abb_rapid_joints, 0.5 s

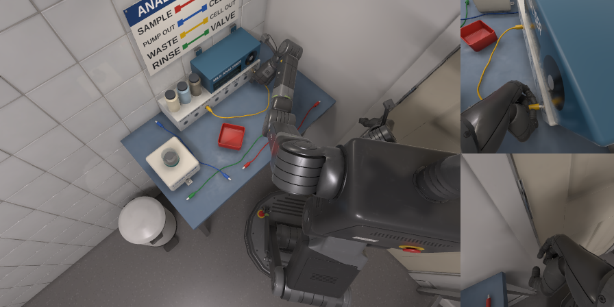R joints 13 12 -56 130 -34 -115 132, 361 -83 130, 64 30 -70, 25 -95 -17, 9, tips 17 30 106, 18 64 107, 6 44 74, -10 40 66, -22 39 60. L joints 41 4 -5 57 -23 -97 161, 579 348 29, 58 23 -78, 76 -50 42, 0, tips 9 -42 102, 18 -61 106, 7 -45 62, -10 -43 56, -22 -41 51. Torso joints 370. Base. Camera -196 338 958, 37 6 -93, 18 -98 1
T_ROB_R: MoveAbsJ [12.7,12.4,-55.6,129.9,-33.8,-115.0,131.9], vmax, fine, tool0;
T_ROB_R: g_MoveTo 8.9;
T_ROB_R: Set_thumb [16.8,30.0,105.8];
T_ROB_R: Set_index [17.6,64.1,107.5];
T_ROB_R: Set_middle [6.4,43.6,74.3];
T_ROB_R: Set_ring [-10.2,40.1,66.1];
T_ROB_R: Set_little [-21.5,38.9,59.6];
T_ROB_L: MoveAbsJ [40.8,4.4,-4.8,57.3,-22.7,-97.3,160.9], vmax, fine, tool0;
T_ROB_L: g_MoveTo 0.0;
T_ROB_L: Set_thumb [8.9,-42.5,102.3];
T_ROB_L: Set_index [18.2,-61.3,106.1];
T_ROB_L: Set_middle [6.5,-44.8,62.5];
T_ROB_L: Set_ring [-10.1,-42.6,56.1];
T_ROB_L: Set_little [-21.6,-41.4,51.3];
Set_torso [370.3];
Set_base [0.0,0.0,0.0];

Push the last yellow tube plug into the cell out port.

T_ROB_R: MoveAbsJ [12.7,12.5,-55.6,130.0,-33.7,-115.0,132.0], vmax, fine, tool0;
T_ROB_R: g_MoveTo 9.5;
T_ROB_R: Set_thumb [16.9,29.8,105.9];
T_ROB_R: Set_index [17.5,63.7,107.3];
T_ROB_R: Set_middle [6.4,43.7,74.6];
T_ROB_R: Set_ring [-10.2,39.9,65.5];
T_ROB_R: Set_little [-21.3,38.9,59.7];
T_ROB_L: MoveAbsJ [39.5,4.4,-4.8,59.9,-22.9,-98.3,160.2], vmax, fine, tool0;
T_ROB_L: g_MoveTo 0.2;
T_ROB_L: Set_thumb [21.5,-66.3,83.3];
T_ROB_L: Set_index [27.0,-28.1,81.3];
T_ROB_L: Set_middle [6.5,-44.1,63.3];
T_ROB_L: Set_ring [-10.6,-42.3,56.3];
T_ROB_L: Set_little [-21.5,-42.0,51.0];
Set_base [0.2,0.2,0.0];
